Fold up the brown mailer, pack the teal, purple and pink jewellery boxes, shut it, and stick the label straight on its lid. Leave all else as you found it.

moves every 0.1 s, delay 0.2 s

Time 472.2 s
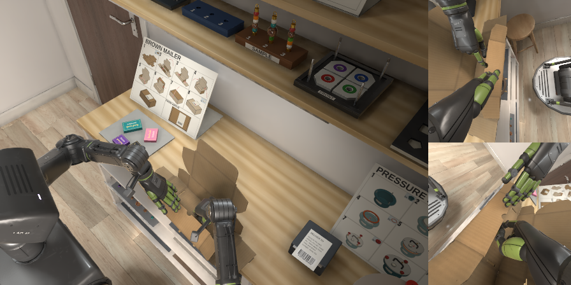C548 R500761388526596503433516572000t533578595i528611621m505541564r490538559l478537554e510733302 L444749403458591506410458511029t556396574i527357596m508347603r482354597l460377585e380720435

Ri507494502 Lm490498496r500500499
L502507502r500501501
Lm489498497r500501501
Ri507495501 Lm489499499
Ri507494501
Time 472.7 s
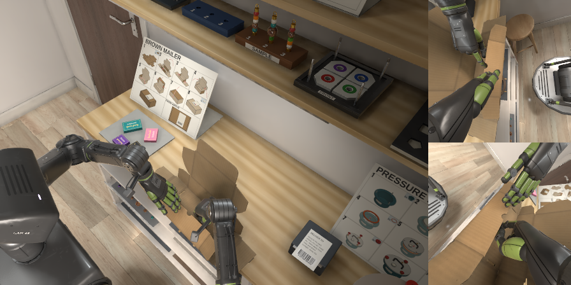C548 R500761388526596503433516573000t533578595i528611621m505541564r490538559l478537554e510733302 L444749402458591506410458512029t556396574i527357596m506347602r483355598l460377585e380720435

L502507503500498506500m489499498
Lm489498497
Lm489498497
Lm488497497
Ri507493502
hold
L502507503m488497495
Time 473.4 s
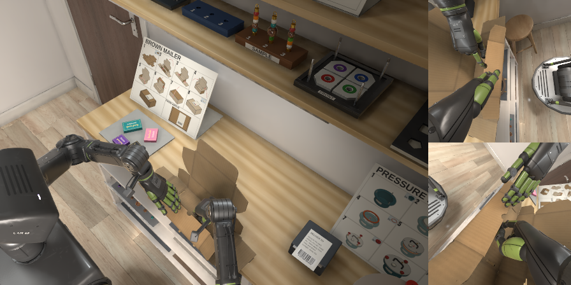C548 R500761388526596503433516573000t533578595i529611621m505541564r490538559l478537554e510734302 L444749402458590506410457513029t556396574i527357596m505347603r483355597l460377585e380720435

Lm488498497
Lm488498496
Lm488497495
Lm488498496
Ri507493502 Lm488497495
hold
hold
Ri507492502 Lm488497495
Lm488497494
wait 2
Lm488498496
hold
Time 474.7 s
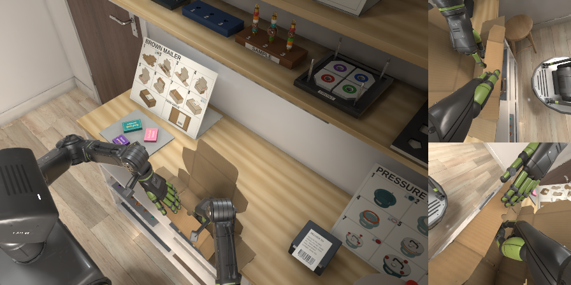C548 R499761389526596503433516573000t533578595i529610621m505541564r490538559l478537554e510734302 L444749402458590506411457513029t556396574i527357596m504347602r483355597l460377585e380720435

Lm488498497
hold
Ri507492503 Lm488498497
Lm488497496
hold
Ri507494502
Lm488498496
hold
Ri507494501 Lm489499496
Lm489498495
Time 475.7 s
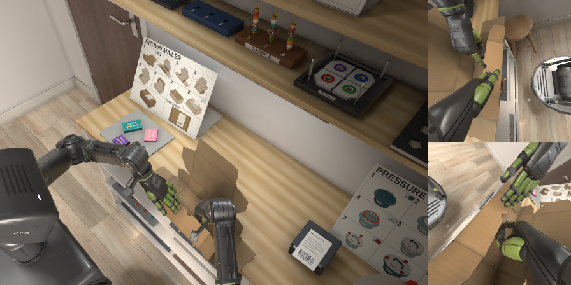C548 R500761388526596503433516573000t533578595i529610622m505541564r490538559l478537554e510733302 L444749402458590506411457513029t556396574i527357596m504347603r483355597l460377585e380720435

Ri507493501 Lm489497494
Ri507494501
Ri507493501 Lm489496494
Ri506492501 Lm489495494
hold
Ri506491502 Lm489497495
